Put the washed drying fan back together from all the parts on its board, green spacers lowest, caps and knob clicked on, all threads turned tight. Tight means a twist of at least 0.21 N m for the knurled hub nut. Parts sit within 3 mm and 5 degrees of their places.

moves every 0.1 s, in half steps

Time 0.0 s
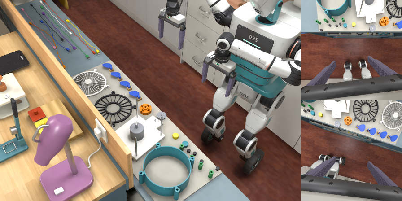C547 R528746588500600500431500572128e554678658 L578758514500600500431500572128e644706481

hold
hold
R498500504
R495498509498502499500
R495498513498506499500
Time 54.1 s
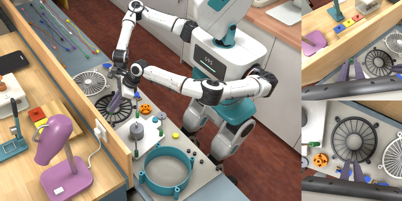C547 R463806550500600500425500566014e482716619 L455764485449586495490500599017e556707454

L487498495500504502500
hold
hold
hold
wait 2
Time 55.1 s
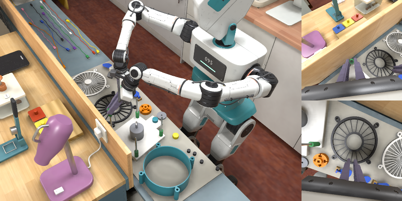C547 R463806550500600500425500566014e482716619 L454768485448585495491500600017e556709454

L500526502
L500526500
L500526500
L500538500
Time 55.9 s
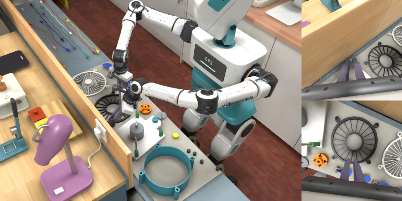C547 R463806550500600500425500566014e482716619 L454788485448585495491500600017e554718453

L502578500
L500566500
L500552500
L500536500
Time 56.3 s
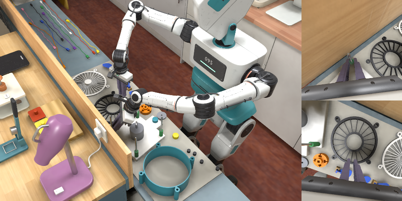C547 R463806550500600500425500566014e482716619 L454804485448585495491500600017e553725454

L500524500500500500514
L500512500
hold
hold
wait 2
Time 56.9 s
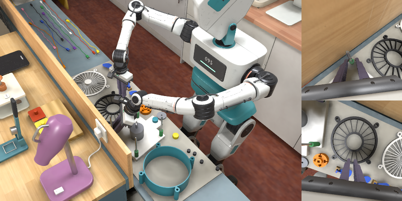C547 R463806550500600500425500566014e482716619 L454806485448585495491500600031e553727454

R502516500
R502530500
R502538502
R502538502
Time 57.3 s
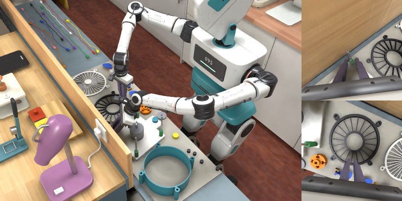C547 R464812550500600500425500566014e482718618 L454806485448585495491500600031e553727454

R500534500
R500528500
R500516500
hold
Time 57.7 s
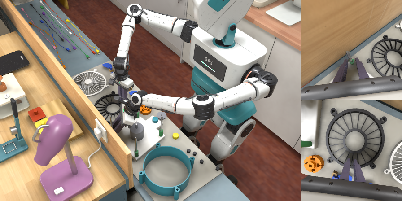C547 R464818550500600500425500566014e481720617 L454806485448585495491500600031e553727454

hold
R500500500498500500486
hold
hold
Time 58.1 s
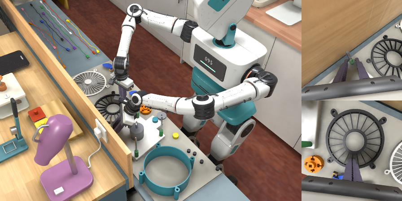C547 R464818550500600499425500566002e481720617 L454806485448585495491500600031e553727454

hold
L500498500
L500484500
L500468500500500500494
L500448500
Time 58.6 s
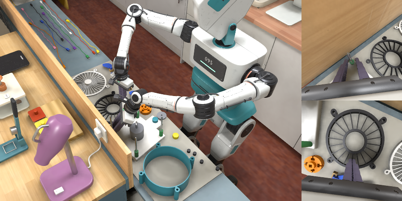C547 R464818550500600499425500566002e481720617 L454802485448585495491500600031e553725454

R500496500 L500430500
R500482500 L500412500
R500462500 L500400498
R500434500 L502396498500498498500
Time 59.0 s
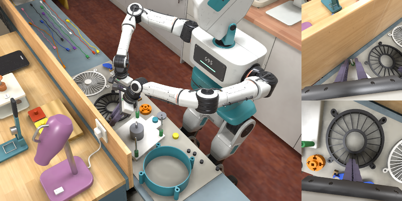C547 R464814550500600500425500566002e482719618 L454784485448585495491500600025e555715453

R500410500 L507406497503496496500
R500398498 L528430481507490493500
R505396493e509464504 L552454461510482490500
R511398484502502500500 L572480445513478488500
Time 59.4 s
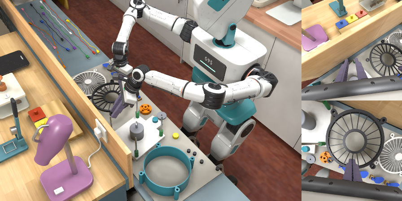C547 R464792549500600499425501566002e484713621 L460767481452588495482496598025e559707449

R520402473 L586500437513476486500
R529414457500502500500 L590512434513476484500
R537424444500502500500 L590520434513474484500
R546442432500504500500e494454440 L590526434513474484500e560498444
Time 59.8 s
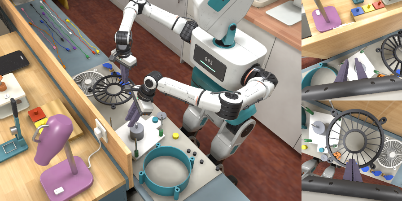C547 R470772541500600500426500567002e484705615 L479769466462592496464489592025e572705434

R552458421e493454429 L590530434511474484500
R557474415e495464424 L590530436509474483500
R559488416498502500500e497472420 L588532436509472483500
R557500415e498480416 L588532438509472483500
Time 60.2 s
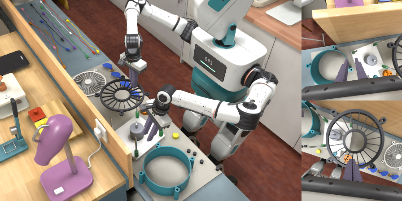C547 R483766523500600501427499569002e483696597 L499775452474596497444487582025e586706424

R558508413498502500500e503482413 L588532438507474483500
R557516417498504500500e507488414 L588536438507474483500
R551518424e507496422 L588536438507472485500
R538516442e508500440 L588536438505472485500
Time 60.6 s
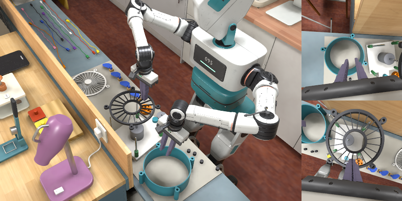C547 R495769504500600501429499570002e484693578 L519783438485599499427490567025e601710417

R523512464498500500500e507500463 L585536439503472484500
R511506484 L583536441503474484500
L578534444503476484500
L559526459502480488500
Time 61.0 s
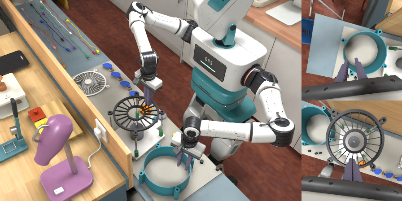C547 R499771499500600500429500570002e485693573 L537791425496600500414497551025e614714413

L538518473500488492500
L519508487499494496500
L505502497
hold
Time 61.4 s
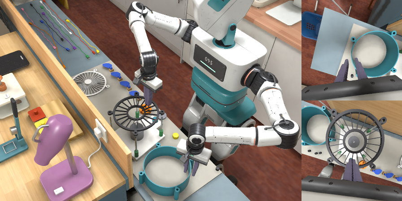C547 R499771499500600500429500570002e485693573 L543793421500600500411500545025e617715413

hold
R500512500
R500526500
R500530502
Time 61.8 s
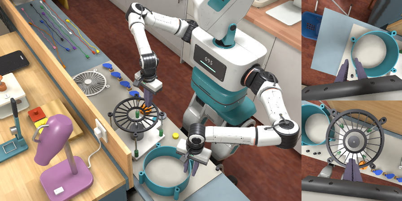C547 R499774500500600500429500570002e484695572 L543793421500600500411500545025e617715413

R500524500
R500522500
R500526500
R500540500
